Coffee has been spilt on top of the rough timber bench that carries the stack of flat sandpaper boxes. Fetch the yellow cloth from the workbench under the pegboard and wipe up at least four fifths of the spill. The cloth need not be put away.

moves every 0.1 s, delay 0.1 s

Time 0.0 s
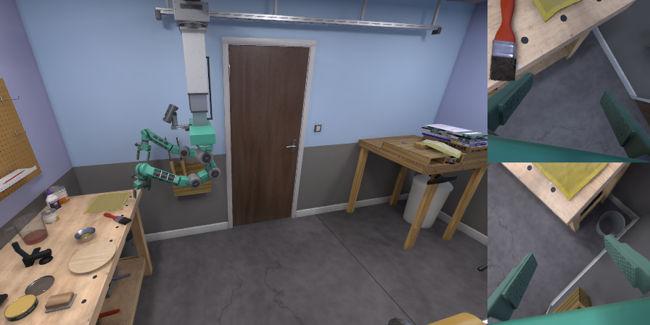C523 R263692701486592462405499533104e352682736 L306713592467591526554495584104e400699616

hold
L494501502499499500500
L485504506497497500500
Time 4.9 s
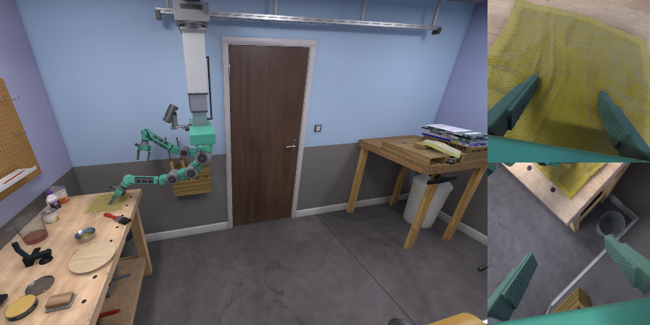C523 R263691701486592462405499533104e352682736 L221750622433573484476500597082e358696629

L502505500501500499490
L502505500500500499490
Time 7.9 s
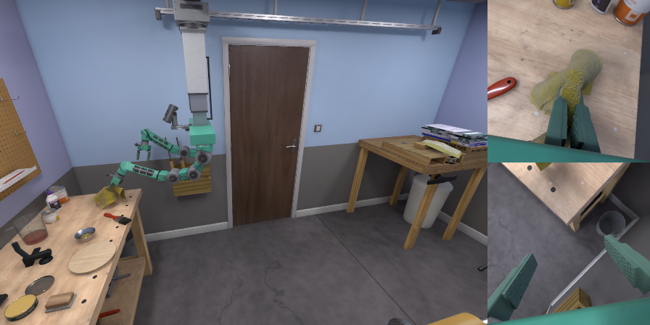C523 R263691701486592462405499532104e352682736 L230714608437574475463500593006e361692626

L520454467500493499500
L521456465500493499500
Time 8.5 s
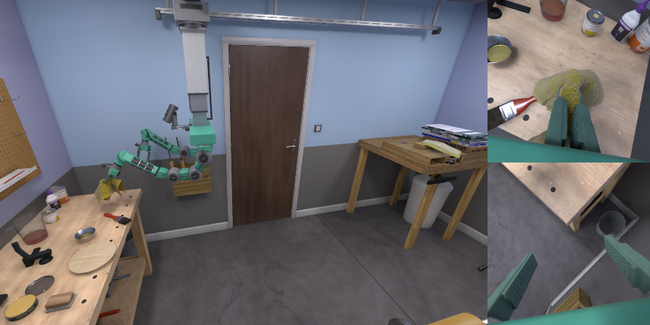C523 R263691701486592462405499532104e352682736 L243689586442575468452500588006e362687619

L528470454500493500500
L529472453501493499500
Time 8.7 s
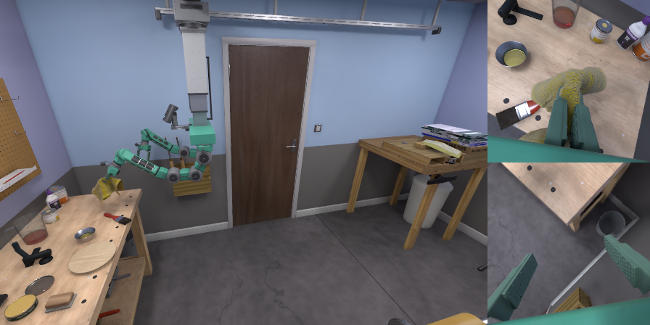C523 R263692701486592462405499532104e352682736 L249683577443575465448500585006e363686615

L528472453501494499500
L529473453500494499500
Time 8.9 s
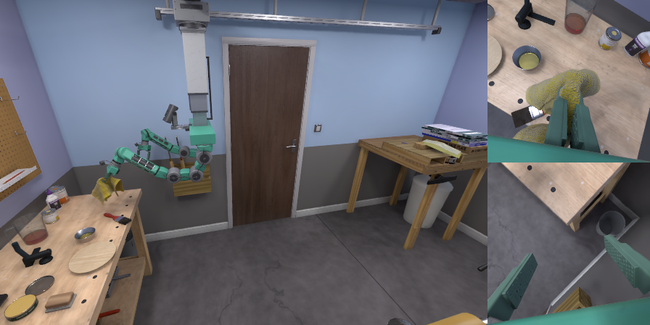C523 R263691701486592462405499532104e352682736 L254677568445575464444499583006e364684612

L529474453500494499500
L529474453500493500500
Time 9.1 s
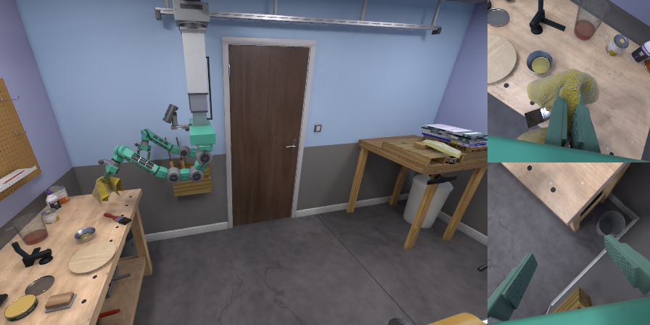C523 R263692701486592462405499532104e352682736 L260672559447575462441500581006e365682608

L528473453500493500500
L528474454500494499500
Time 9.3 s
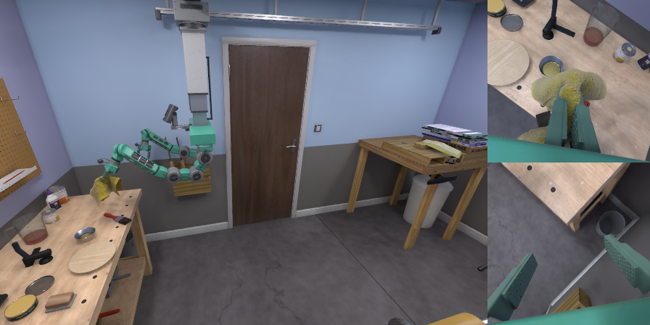C523 R263692701486592462405499532104e352682736 L267665547449575459437499577006e366679604

L529473453500494499500
L529472453500493500500
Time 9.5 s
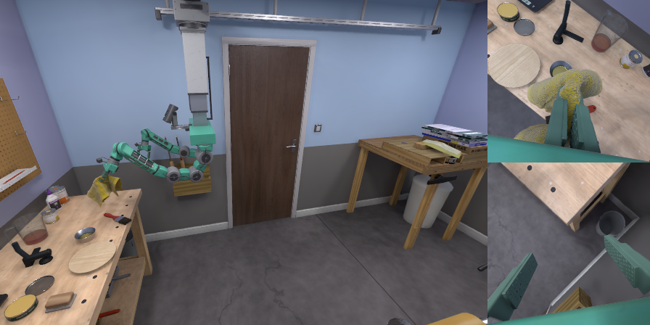C523 R263691701486592462405499533104e352682737 L272661540450576458435500576006e366676599

L529473453500493500500
L529473454500494499500
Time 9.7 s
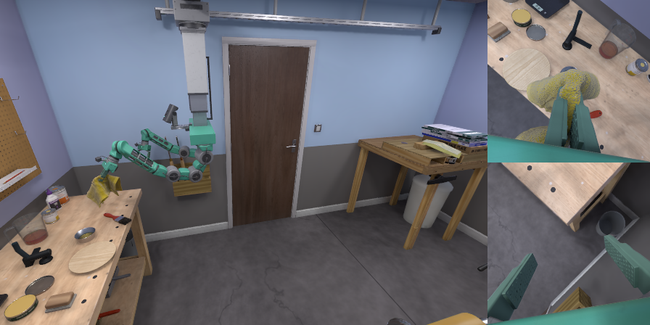C523 R263692701486592462405499532104e352682736 L278656531452576455431499572006e367672595

L529474454500494499500
L529473453500493500500
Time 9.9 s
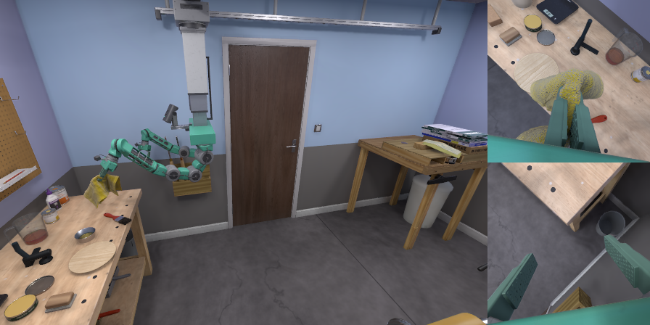C523 R263691701486592462405499533104e352682736 L285649519455576453428500569006e368667590

L529473453500493500500
L529473453500493500500
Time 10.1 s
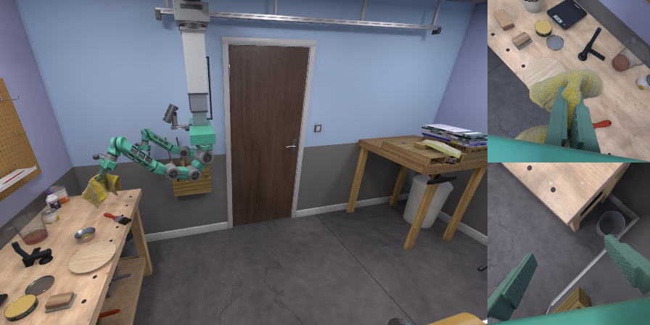C523 R263692701486592462405499533104e352682736 L291644510458576451424500565006e370662586

L528474455500494499500
L526476458500494500500
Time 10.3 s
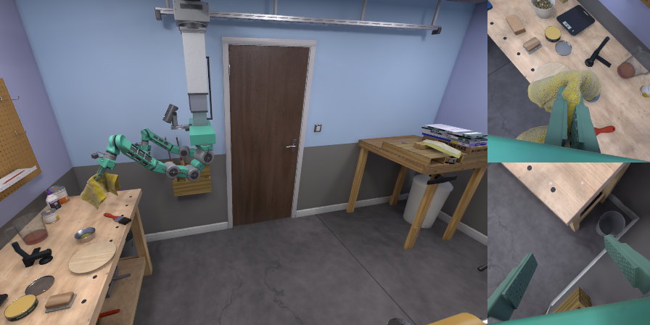C523 R263692701486592462405499532104e352682736 L295640503459577450422500563006e371657581

L522479465499494500500
Re500501500 L517485474499495500500e508478492
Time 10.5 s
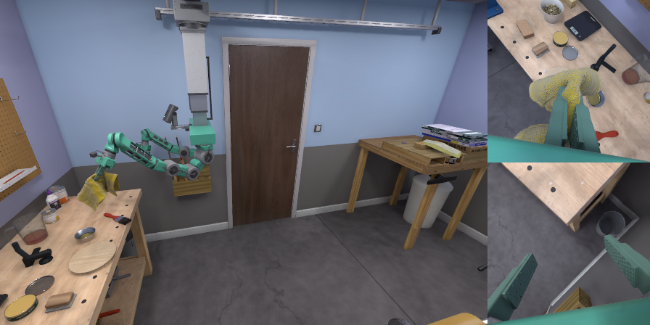C523 R263692701486592462405499533104e352682736 L300635494462577448419500559006e372652577

L510491486
L505496494500499500500
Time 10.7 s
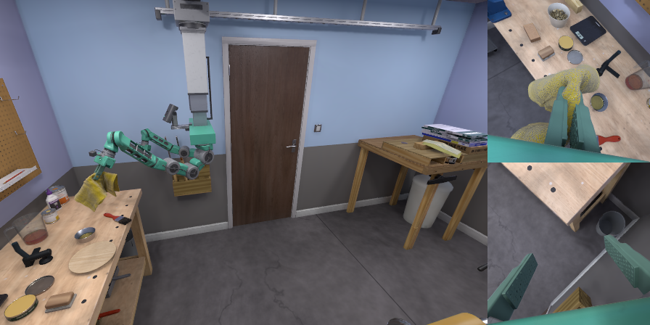C523 R263691701486592462405499533104e352682736 L302633491463577448419500558006e374648577

hold
hold
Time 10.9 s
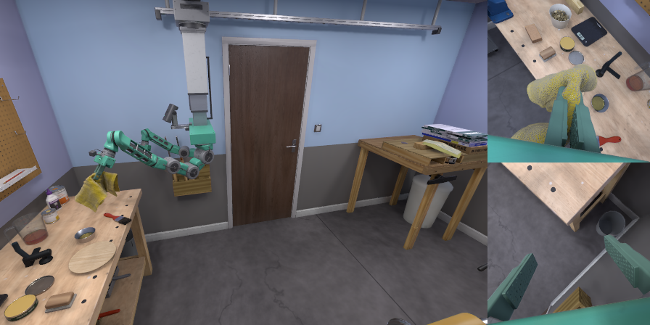C523 R263692701486592462405499533104e352682736 L302633491463577448419500558006e374647576

hold
hold
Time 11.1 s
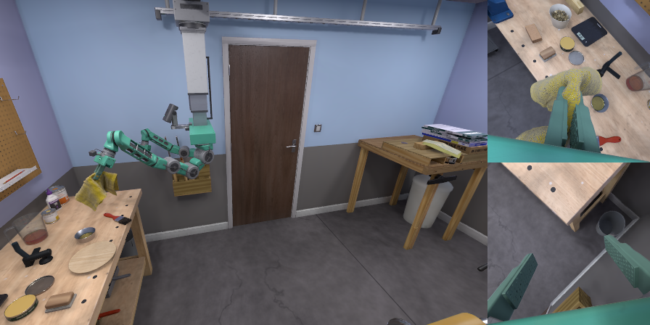C523 R263692701486592462405499532104e352682736 L302633491463577448419500558006e374647577

hold
hold
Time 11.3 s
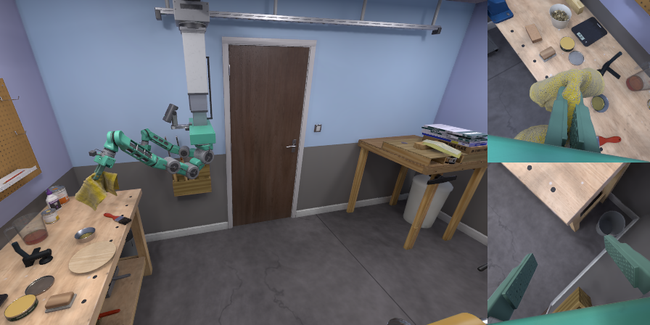C523 R263692701486592462405499532104e352682736 L302633491463577448419500558006e374647577

hold
B498501503
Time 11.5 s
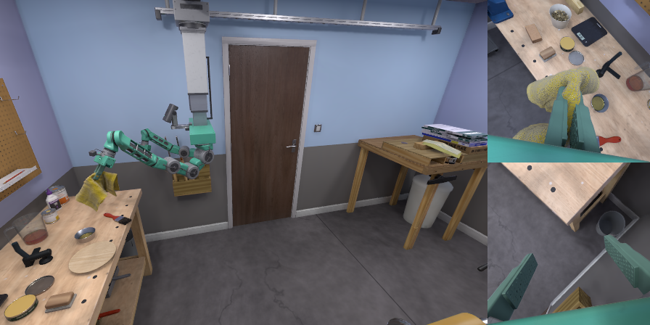C523 R263692701486592462405499532104e352682736 L302633491463577448419500558006e374648577

B492504510
B483508519
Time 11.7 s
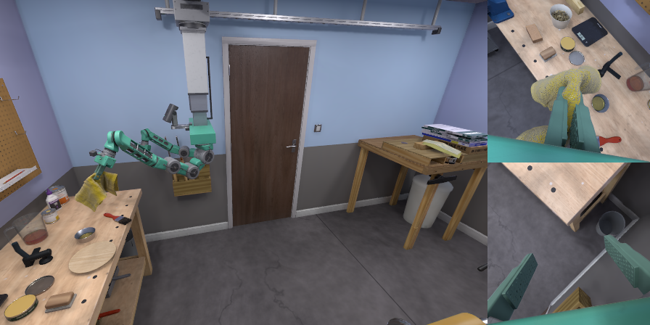C523 R264691700487592462405499531104e353682735 L305633490463577447418500557006e377648576

B475513528
B467516537
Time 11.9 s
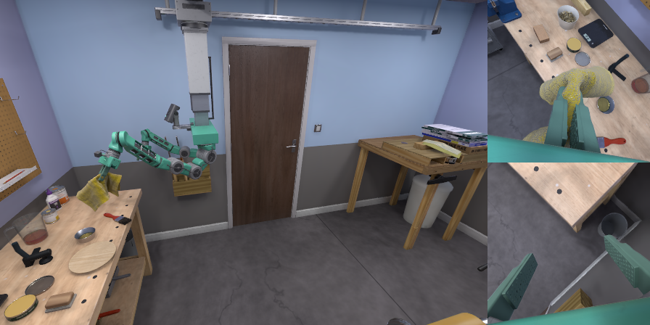C523 R271691690489592462403499526104e357682732 L324633483466577445415500553006e387648573

L501500499 B461519544
B455521551
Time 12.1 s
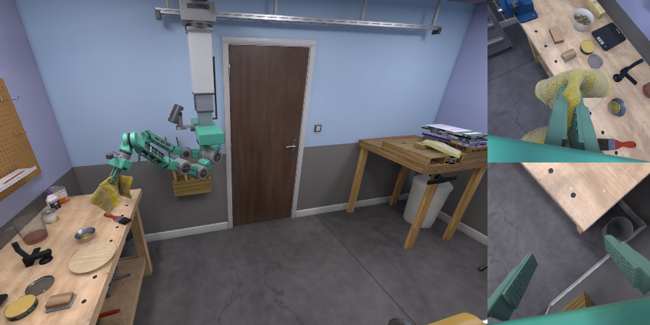C523 R281691679492592461402499519104e363682727 L348633476470577443412500547006e403648570

B450523557
L500500500 B444525564
